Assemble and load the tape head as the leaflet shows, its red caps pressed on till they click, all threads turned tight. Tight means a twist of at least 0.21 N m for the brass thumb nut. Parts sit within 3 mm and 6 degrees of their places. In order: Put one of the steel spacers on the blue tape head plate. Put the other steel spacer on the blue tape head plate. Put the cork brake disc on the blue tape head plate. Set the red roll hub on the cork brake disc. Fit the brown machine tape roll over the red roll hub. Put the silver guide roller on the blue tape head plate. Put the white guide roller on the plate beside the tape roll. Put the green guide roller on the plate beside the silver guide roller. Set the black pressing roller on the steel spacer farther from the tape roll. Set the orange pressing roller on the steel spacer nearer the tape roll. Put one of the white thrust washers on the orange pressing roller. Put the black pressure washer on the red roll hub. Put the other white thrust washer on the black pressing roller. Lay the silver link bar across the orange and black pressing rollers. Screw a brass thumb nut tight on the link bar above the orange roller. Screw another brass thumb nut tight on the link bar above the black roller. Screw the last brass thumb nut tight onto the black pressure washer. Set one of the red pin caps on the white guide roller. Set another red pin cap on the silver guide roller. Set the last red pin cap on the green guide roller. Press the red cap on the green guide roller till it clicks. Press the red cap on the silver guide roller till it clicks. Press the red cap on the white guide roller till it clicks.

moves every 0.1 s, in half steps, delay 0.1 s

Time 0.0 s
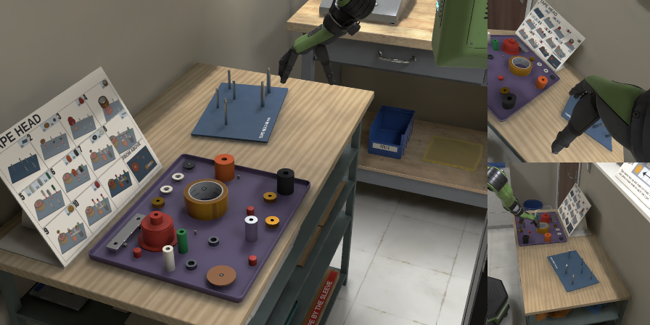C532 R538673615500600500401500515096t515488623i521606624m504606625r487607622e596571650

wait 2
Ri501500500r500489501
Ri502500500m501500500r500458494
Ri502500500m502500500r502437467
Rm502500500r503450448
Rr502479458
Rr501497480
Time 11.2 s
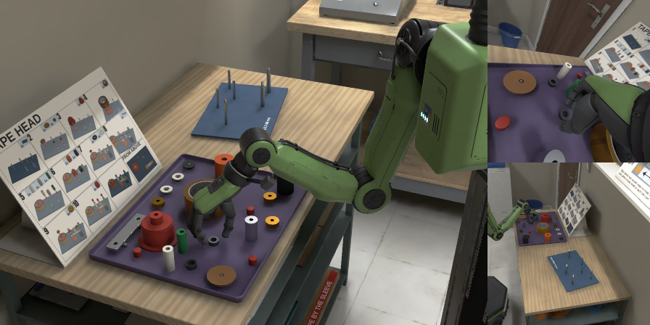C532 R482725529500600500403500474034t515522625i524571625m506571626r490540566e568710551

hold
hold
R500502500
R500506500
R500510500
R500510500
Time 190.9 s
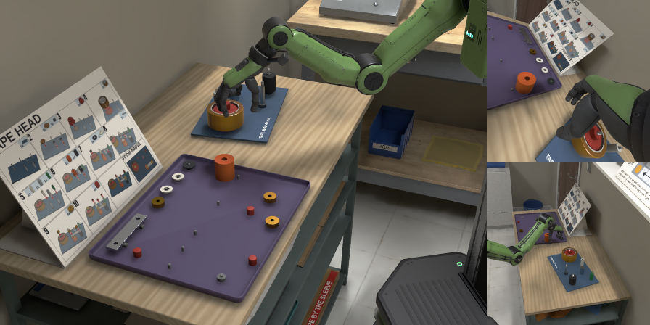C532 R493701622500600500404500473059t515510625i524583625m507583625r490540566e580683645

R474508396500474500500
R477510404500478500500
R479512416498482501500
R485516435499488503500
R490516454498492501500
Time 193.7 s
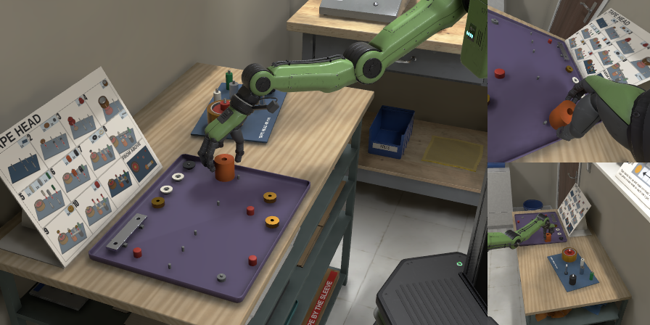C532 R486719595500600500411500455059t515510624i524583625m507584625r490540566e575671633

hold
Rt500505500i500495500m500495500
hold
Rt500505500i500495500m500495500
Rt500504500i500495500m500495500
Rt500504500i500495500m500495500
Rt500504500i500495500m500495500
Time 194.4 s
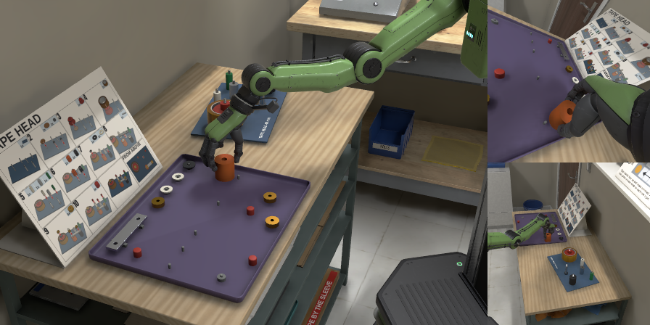C532 R486719595500600500411500455046t515515625i524576626m507576625r490540566e575671633

Ri500498500m500498500
Rt501513498i499495499m499495498r500500498
Rt502522495i499491498m499491497r500500497
Rt502524495i499490498m499490497r500500497
Rt501524495i499487498m500488497r500500497
Rr500500497
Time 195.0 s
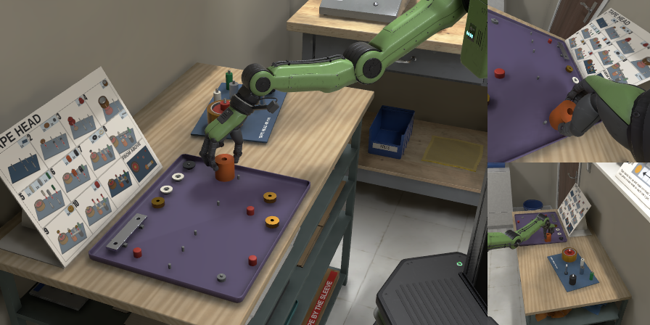C532 R486719595500600500411500455042t516518624i524575625m506575625r490540563e575671633

Rr500500497
Rr500500497
hold
R500494500r500501497
R500484500
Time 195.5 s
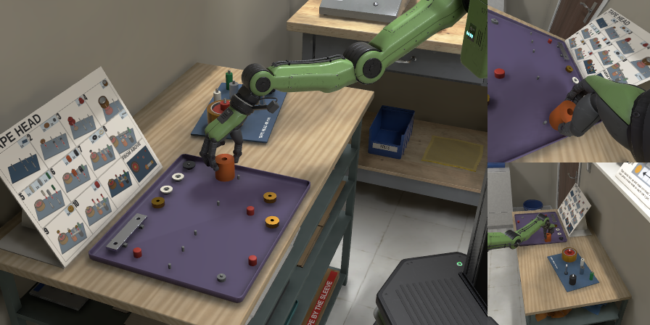C532 R486719595500600500411500455042t515517624i524574626m506575625r490541558e575671633

R500468500
R500454500r500501499
R503440514
R510432535500504500500
R517434560500510500500
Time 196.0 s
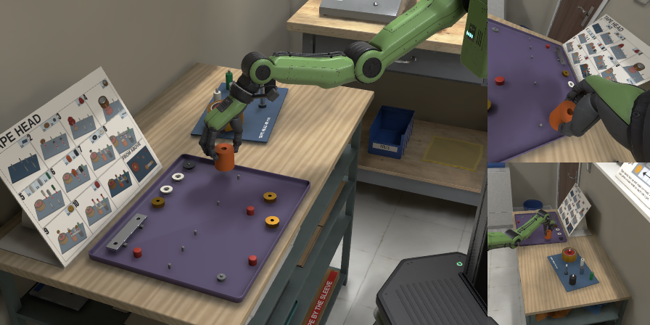C532 R486706598500600500410500456042t515517624i524574626m506575625r490542556e575672634

R523444579500516500500
R525456591500520500500
R526468597501524497500
R527478601501526497500
R528484603500528500500
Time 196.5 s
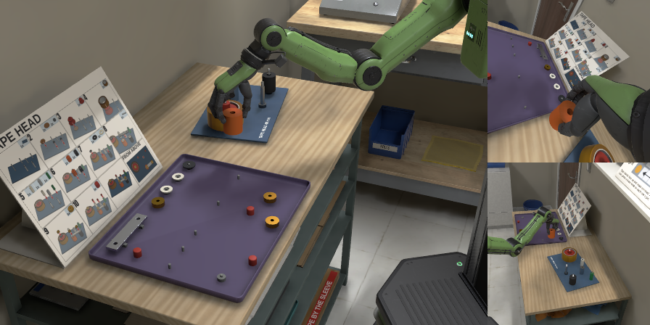C532 R492695619500600500404500472042t515517624i524574626m506575625r490542556e578682645

R527488606500532500500
R527492606501534497500
R526498604501534497500
R527500601502534499500
R526500597500536500500
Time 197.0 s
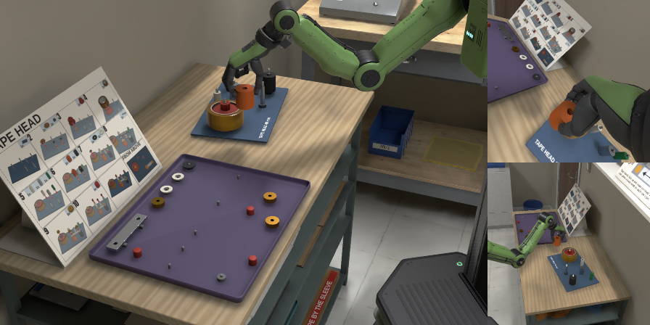C532 R500693647500600500400500501042t515517624i524574626m506575625r490542556e583689662

R524500594500536500500
R523502590502536499500
R524502587502536499500
R522502584500534500500
R523502579502534499500
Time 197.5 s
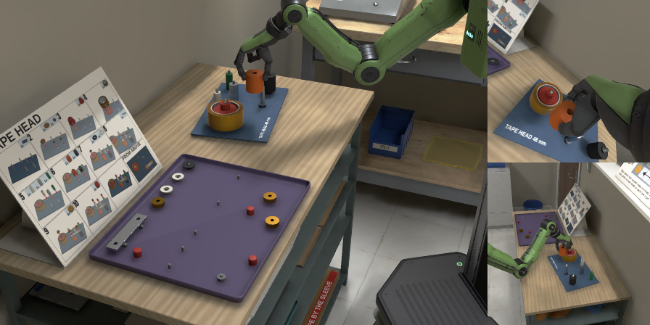C532 R507694671500600500406500534042t515517624i524574626m506575625r490542556e587690678

R519502570502530499500
R516504556500526500500
R512504541500520500500
R508502525500512500500
R503502514502506499500
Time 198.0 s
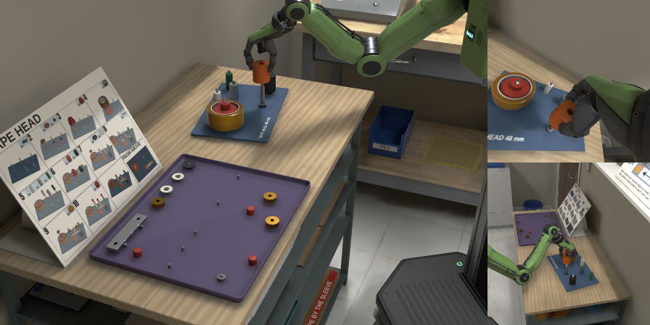C532 R511695686500600500417500556042t515517624i524574626m506575625r490542556e590690688

R502504506
hold
hold
hold
hold
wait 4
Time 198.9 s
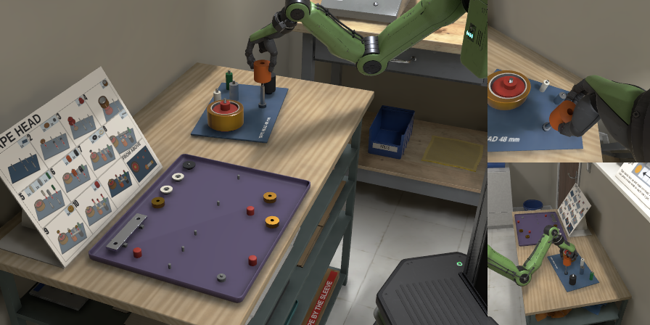C532 R511695687500600500418500557042t515517624i524574626m506575625r490542556e590690688

R500500500500502500500
R500504500498504501500
R502506499498504501500
R502508499498502501500
R499510498
R499510498
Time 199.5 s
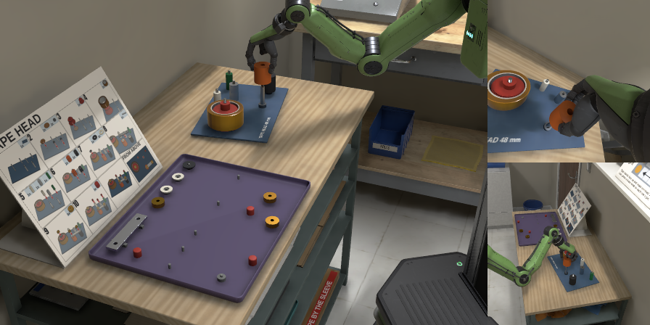C532 R511697687499600499419500559042t515517624i524574626m506575625r490542556e591691688

R500510500
R502510499
R502510499
R500510500
R500510500
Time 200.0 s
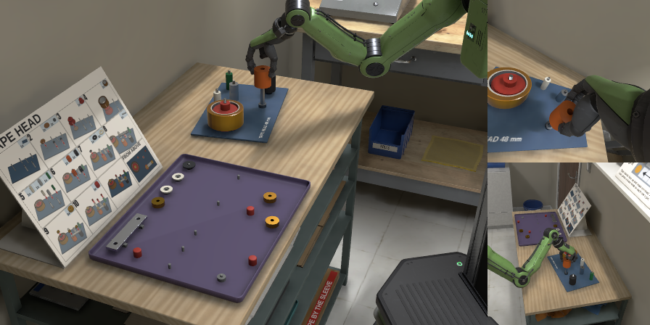C532 R511701687499600499419500558042t515517624i524574626m506575625r490542556e593692688

R499508498500498500500
R499506498
hold
hold
hold
R502506499
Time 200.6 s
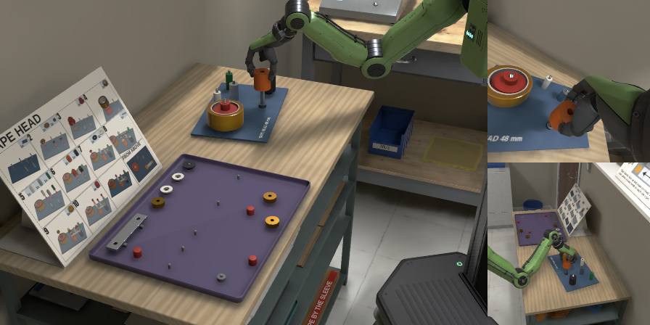C532 R511702687499600499418500558042t515517624i524574626m506575625r490542556e593692688

R502516499
R500530500500498500500
R500538500
R500540500500496500500
R500538500
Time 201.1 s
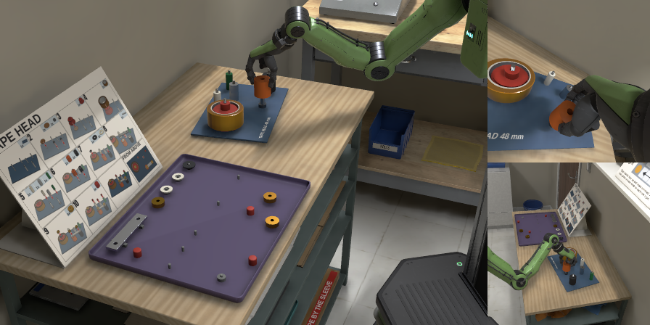C532 R511710687500600499417500556042t515517624i524574626m506575625r490542556e597695688

R500528500501498502500
R502518499
R502508499t502524495i498487497r500501500
R500502500500500500500
hold
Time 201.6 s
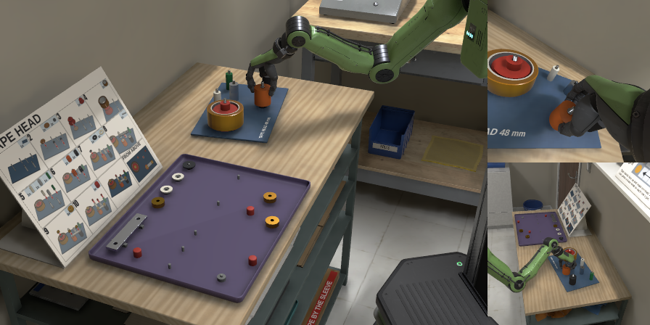C532 R511715687499600499417500555042t515517624i524574626m506574625r490543556e599696688

R500500500
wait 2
R500500500t501512498i499494499m500494499
R500502500t499500500i500499500m500499500
Rt500499500i500501500m500501500
R499496498t500498500i500503500m500503500
R501488497t500497500i500504500m500504500
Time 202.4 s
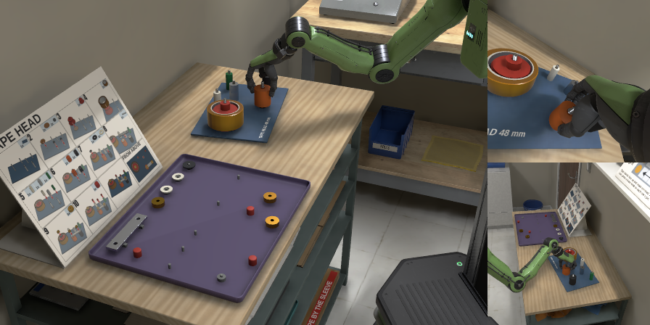C532 R511715687499600499417500555046t515515625i524576626m506576626r490543556e599696688

R502478499t500493500i500508500m500508500r500499502
R500464500502502499500t500495500r500499505
R498454501r500499505
R500456500m500501500r500499506
R500462500501500497500t500501500r500499505
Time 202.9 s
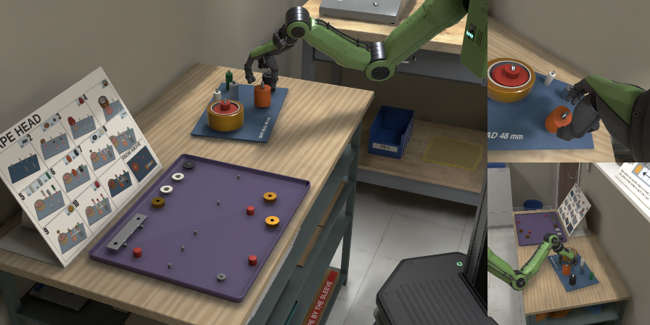C532 R511706687499600500417500556060t515509625i524583626m506584626r490541562e595694689

R500472500r500499504
R500482500
hold
hold
hold
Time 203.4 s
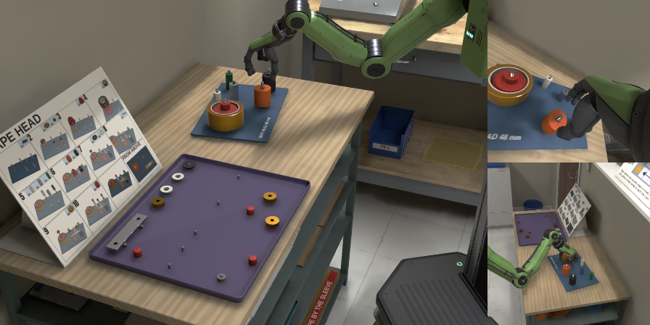C532 R511701687500600500417500556059t515510625i524583626m506584626r490540566e593692688

R496496491500496500500t500508500i500492500m500491500
R492494480500492500500t500512500i500488500m500488500
R487494467500484500500t500507500i500493500m500493500
R482494454500478500500t500506499i500497499m500497499
R476494439500472500500t500501500i500497500m500497500
R471494428500468500500t500504499i500496499m500497499
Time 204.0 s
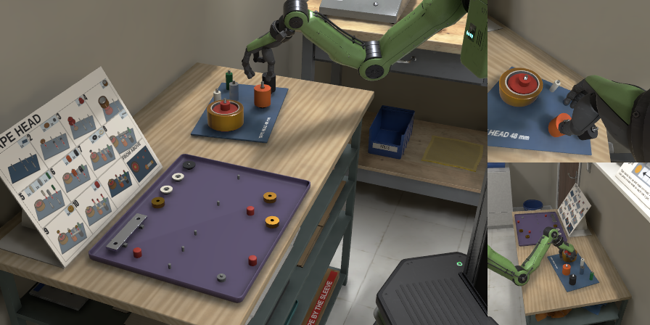C532 R508700679500600500410500544038t515521624i524574625m506574625r490540566e590692681

R470496419500466500500t501511498i499492499m500493499r500500498
R468496414498466501500t500503500i500498500m500499500r500499500
R465498411498466501500t500498501i500502501m500501501r500500501
R463498407500464500500
R462500403501464502500
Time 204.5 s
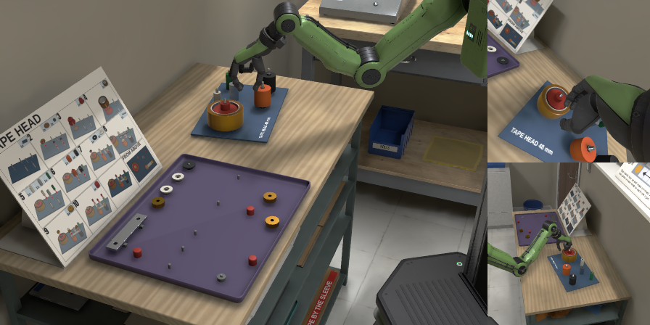C532 R498699654501600500401501511032t515524624i524570626m506571625r490540566e583689665

R463500401499466503500
R463500401498470501500t500499500
R463500401498472501500
R462502403500472500500
R466502408500474500500
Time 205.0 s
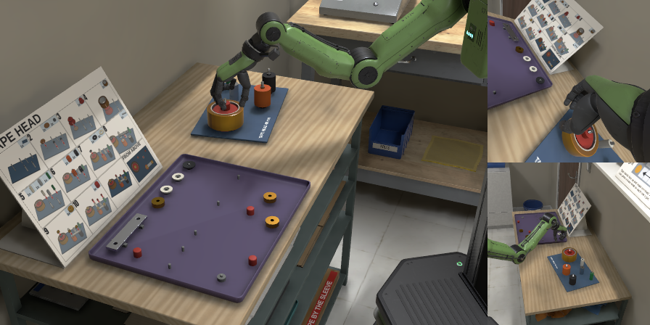C532 R487700628501600500402501482033t515522624i524571626m506571626r490540566e576680649

R469502417499480503500
R475502432499486503500
R480502450500490500500
R486502465500492500500
R491502478
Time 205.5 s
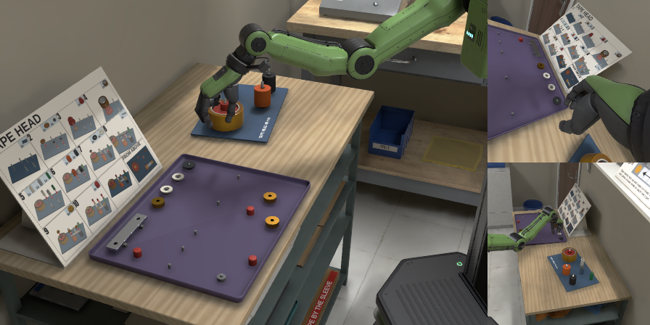C532 R481700612501600500405501468033t515522624i524571626m506571626r490540566e571669640

R496502484
hold
R501502497
hold
R500500500500500500500
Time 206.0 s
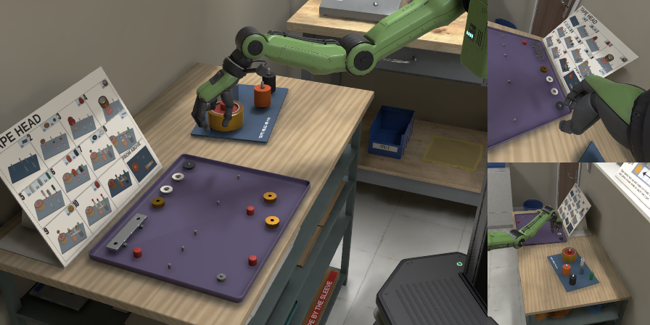C532 R480701610500600500405500468033t515522624i524571626m506571626r490540566e571668639

R500500500 B501500500
B509500500
B523500500
B539500500
B549500499
